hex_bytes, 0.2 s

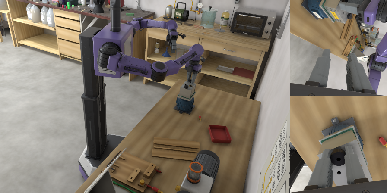R 348 737 1405, 0 100 0, 75 0 -66, 24. L 237 603 1600, 5 57 -82, 5 -82 -57, 30. Base. Camera 934, 3 53 85, 100 -6 0

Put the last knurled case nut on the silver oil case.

8017F68047FF7FAD88FFF800800800800800800ADE800800800
